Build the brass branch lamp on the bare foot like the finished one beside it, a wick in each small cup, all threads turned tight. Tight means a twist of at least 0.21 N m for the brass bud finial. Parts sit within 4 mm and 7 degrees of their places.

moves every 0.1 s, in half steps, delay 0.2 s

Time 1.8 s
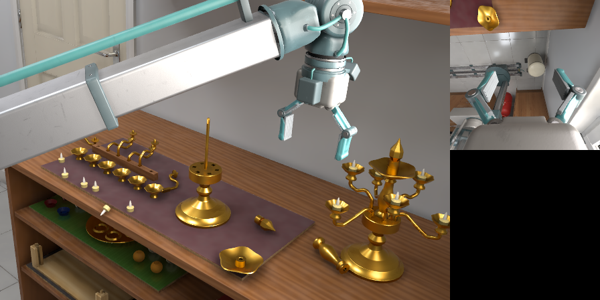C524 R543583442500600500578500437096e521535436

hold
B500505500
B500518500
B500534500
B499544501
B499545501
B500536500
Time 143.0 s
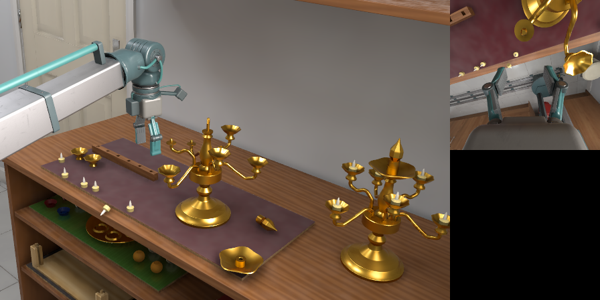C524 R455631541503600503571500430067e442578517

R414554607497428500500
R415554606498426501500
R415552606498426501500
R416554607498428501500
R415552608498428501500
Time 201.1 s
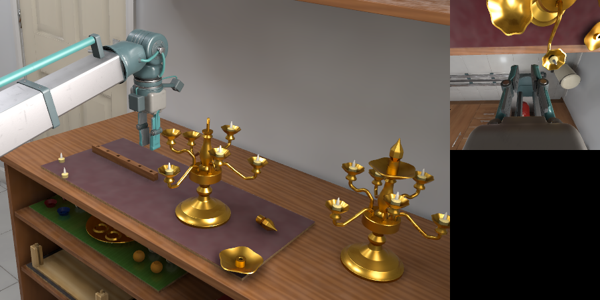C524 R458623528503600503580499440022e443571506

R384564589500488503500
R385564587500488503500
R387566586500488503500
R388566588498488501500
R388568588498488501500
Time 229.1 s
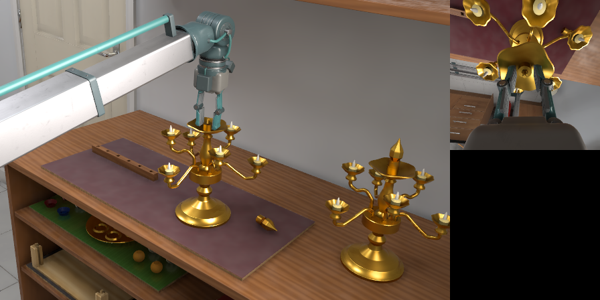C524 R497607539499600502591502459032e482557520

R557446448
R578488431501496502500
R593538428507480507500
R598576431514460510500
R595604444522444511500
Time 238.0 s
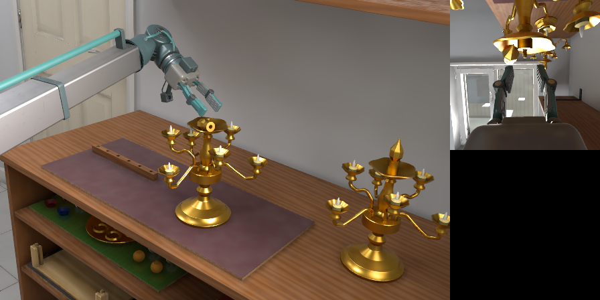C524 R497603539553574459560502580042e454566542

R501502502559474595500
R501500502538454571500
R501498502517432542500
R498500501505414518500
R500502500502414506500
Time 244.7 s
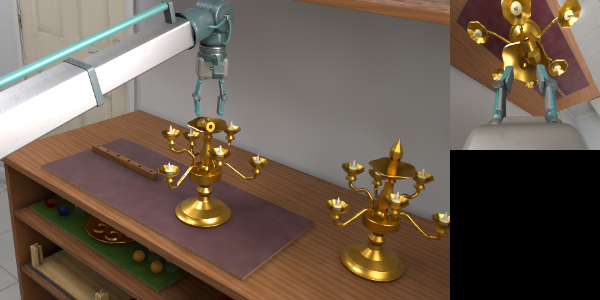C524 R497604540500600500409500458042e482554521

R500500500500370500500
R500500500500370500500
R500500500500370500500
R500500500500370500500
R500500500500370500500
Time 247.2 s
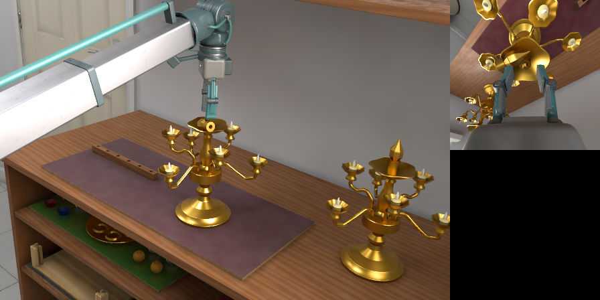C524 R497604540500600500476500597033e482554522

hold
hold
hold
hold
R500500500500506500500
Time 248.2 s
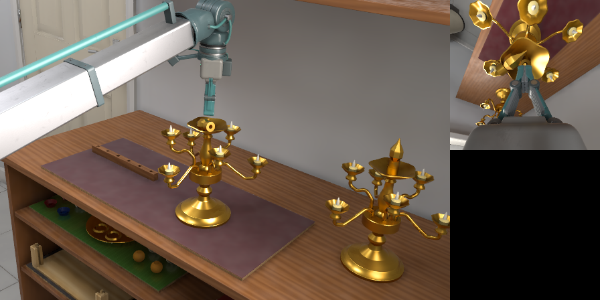C524 R497604540500600500524500597000e482554521

R500500500500630500500
R500500500500630500500
R500500500500630500500
R500500500500630500500
R500500500500630500500
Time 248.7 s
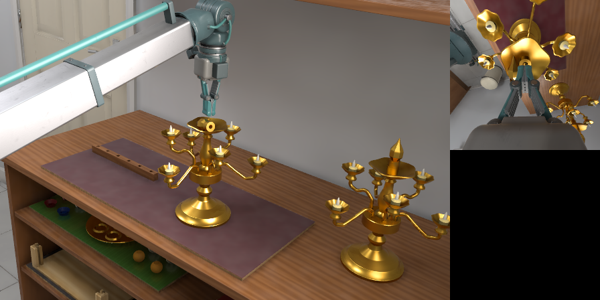C524 R497604540500600500591500541000e482554521

R500502500500630500500
R500502500500630500500
R500500500500630500500
R500500500500630500500
R500500500501630502500
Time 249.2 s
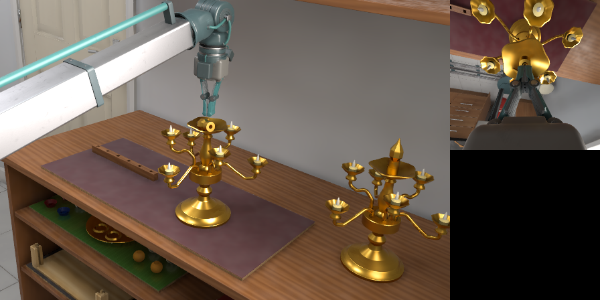C524 R497604540500600500583500444000e481554521

R500500500501630502500
R500500500500630500500
R500500500500630500500
R500500500500630500500
R500500500500630500500
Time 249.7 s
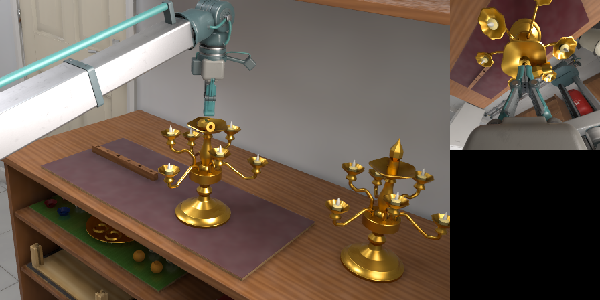C524 R497604540500600500497500400000e481554521

R500500500500630500500
R500500500500630500500
R500500500500630500500
R500500500500630500500
R500500500500630500500
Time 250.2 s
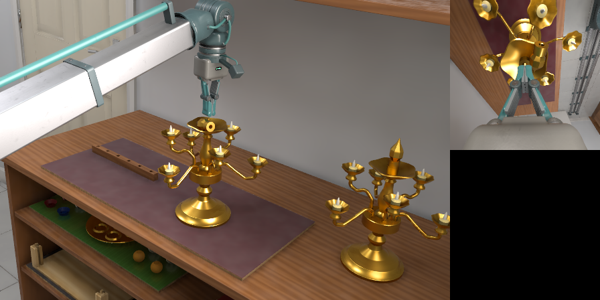C524 R497604540500600500414500449000e481554521

R500502500500628500500
R500502500500618500500
R500500500500602500500
R500500500500566500500
R500500500500532500500
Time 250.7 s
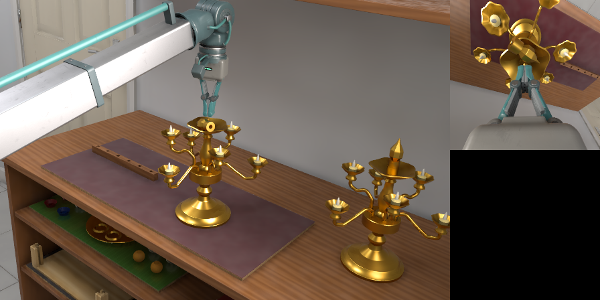C524 R497604540500600500408500540000e482554522

R500500500
hold
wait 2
R500500500500500500540
R500500500500500500540
R500500500500500500540
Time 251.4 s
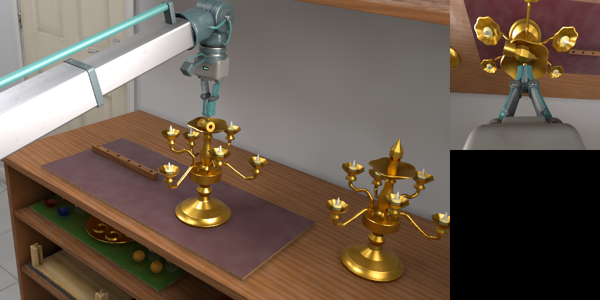C524 R497604540500600500415500552000e482554522

R500500500500500500540
R500500500500500500538
hold
hold
hold
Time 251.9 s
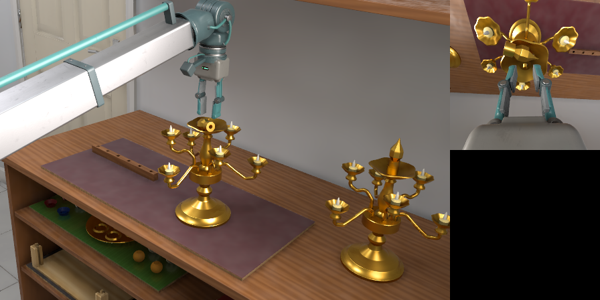C524 R497604540500600500415500553042e482554522

R500500500500494500500
R500500500500462500500
R500500500500424500500
R500500500500392500500
R500500500500378500500
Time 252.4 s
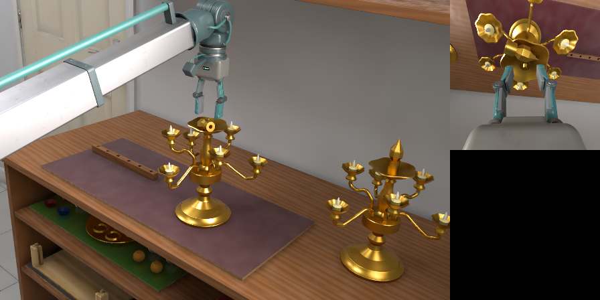C524 R497604540500600500406500534042e482554522

R500500500500372500500
R500500500500370500500
R500500500500370500500
R500500500500370500500
R500500500500370500500
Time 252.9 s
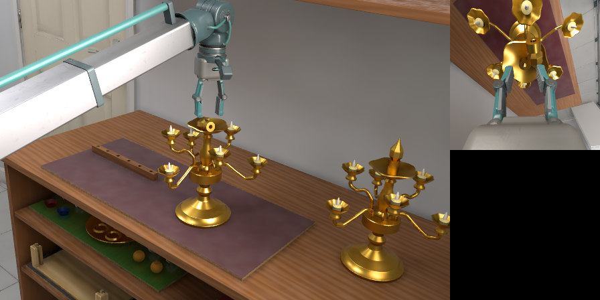C524 R497604540500600500419500441042e481554522

R500500500500370500500
R500500500500370500500
R500500500500370500500
R500500500500370500500
R500500500500370500500
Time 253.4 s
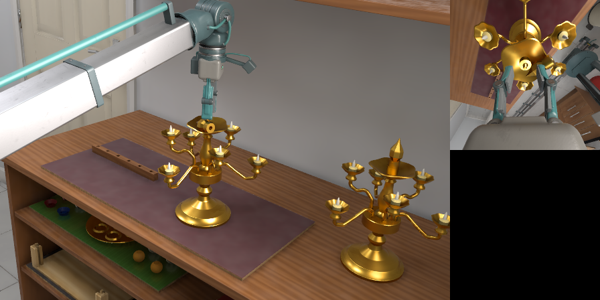C524 R497604540500600500507500400042e481554521

R500500500500370500500
R500500500500370500500
R500500500500370500500
R500500500500370500500
R500500500500370500500
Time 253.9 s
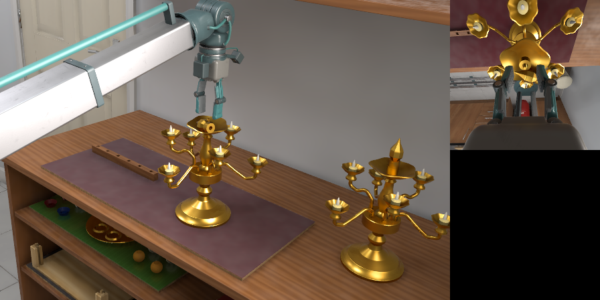C524 R497604540500600500588500453042e482554521

R500500500500370500500
R500500500500370500500
R500500500499370498500
R500500500499370498500
R500500500500370500500
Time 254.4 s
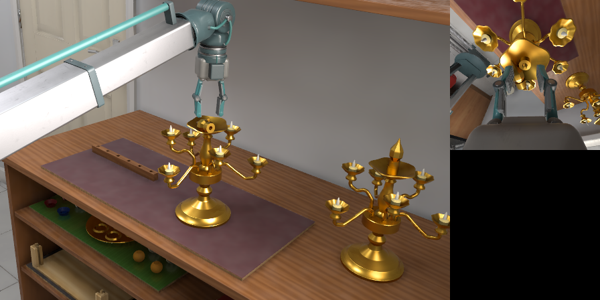C524 R497604539500600500587500550042e482554521

R500500500500370500500
R500500500500372500500
R500500500500382500500
R498500501500398500500
R500500500500434500500
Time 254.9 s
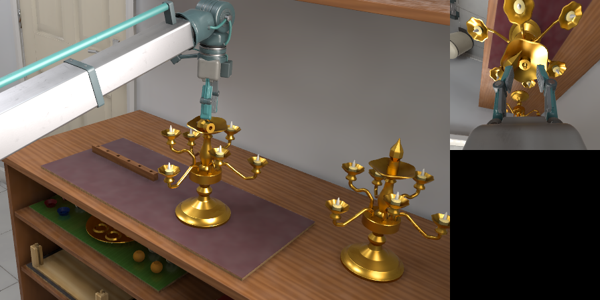C524 R497604540500600500506500600042e482554522

R500500500500468500460
R500500500500490500460
R500500500500498500460
R500500500500500500465
hold
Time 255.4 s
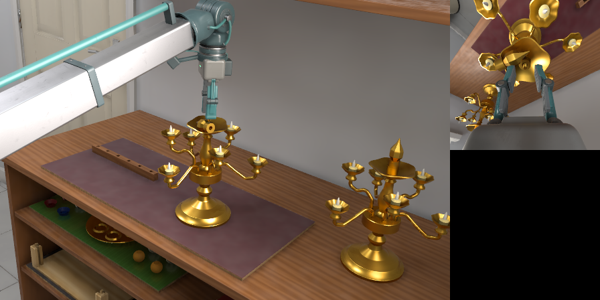C524 R497604540500600500476500597023e482554522

hold
R500500500500508500500
R500500500500540500500
R500500500500578500500
R500500500500608500500
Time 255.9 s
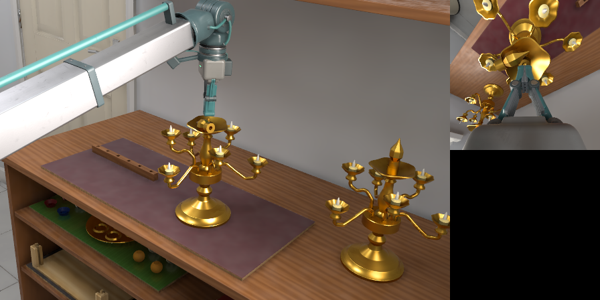C524 R497604540500600500490500600000e482554522

R500500500500622500500
R500500500500628500500
R500500500500628500500
R500500500500630500500
R500500500500630500500
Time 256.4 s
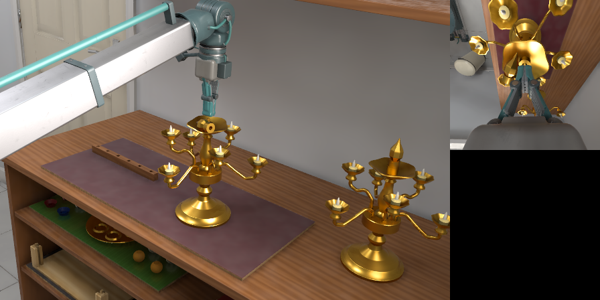C524 R497604540500600500575500566000e482554522

R500500500500630500500
R500500500500630500500
R500500500500630500500
R500500500500630500500
R500500500500630500500
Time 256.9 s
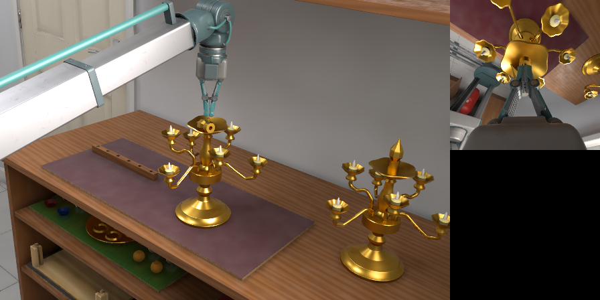C524 R497604540500600500596500471000e482554521

R500500500500630500500
R500500500500630500500
R500502500500630500500
R500502500500630500500
R500500500500630500500
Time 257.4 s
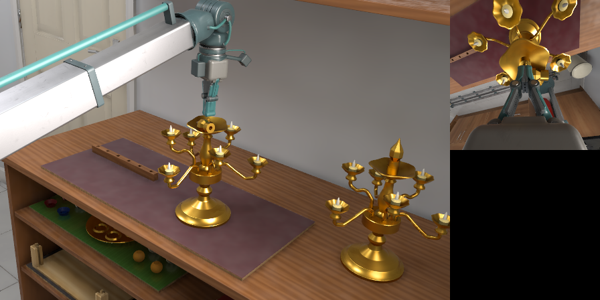C524 R497604540500600500536500407000e482554521

R500500500500630500500
R500500500500630500500
R500500500500630500500
R500500500500630500500
R500500500500630500500
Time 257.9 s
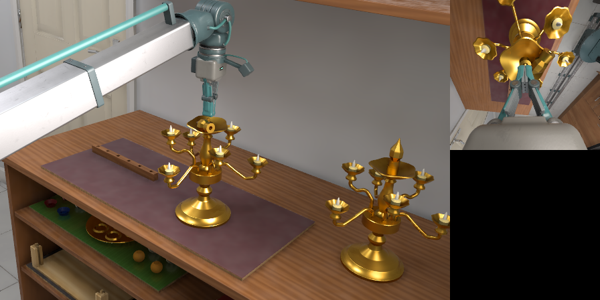C524 R497605540500600500433500426000e482554521

R500500500500630500500
R500500500500630500500
R500500500500628500500
R500500500500618500500
R500500500500602500500
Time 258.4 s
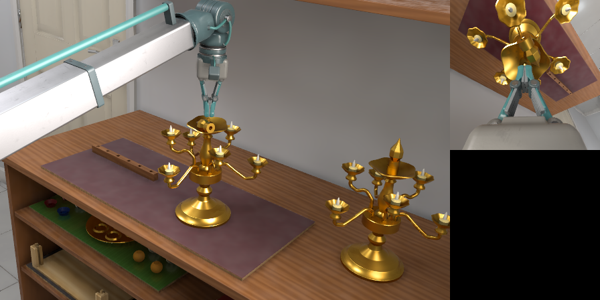C524 R497605540500600500400500507000e482554522

R500500500500566500500
R500500500500532500500
hold
hold
hold
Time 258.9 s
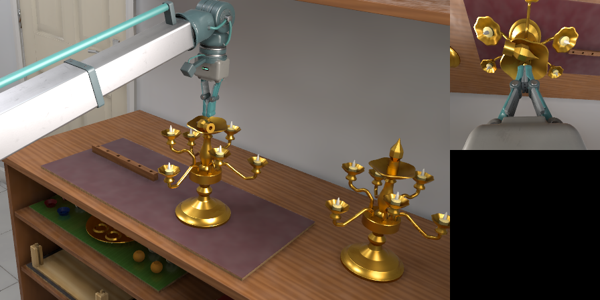C524 R497605540500600500415500552000e482554521

R500500500500500500540
R500500500500500500540
R500500500500500500540
R500500500500500500537
hold
hold
